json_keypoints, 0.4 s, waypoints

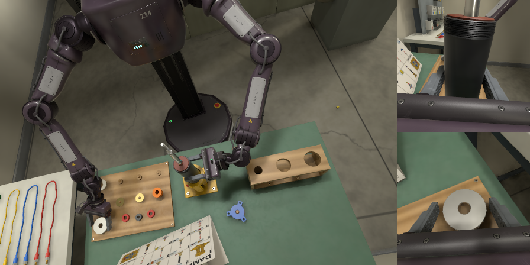R 610 -511 735, 67 -32 -67, -43 -90 0, 85. L 548 -25 929, -10 -99 -10, -100 10 0, 60. Base. Camera 816 132 1745, -44 -8 -89, 25 95 -21
{"right": {"points": [528.7, -472.8, 814.4, 632.2, -464.0, 734.7, 587.0, -558.6, 734.4]}, "left": {"points": [559.6, 93.5, 941.9, 508.4, -21.5, 929.3, 587.9, -29.1, 929.5]}, "base": [0.0, 0.0, 0.000]}

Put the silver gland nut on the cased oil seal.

{"right": {"points": [527.8, -473.7, 809.8, 622.7, -482.9, 730.0, 594.6, -541.5, 729.9]}, "left": {"points": [559.5, 93.3, 941.7, 513.1, -22.1, 929.5, 582.6, -29.0, 929.4]}, "base": [0.0, 0.1, 0.000]}
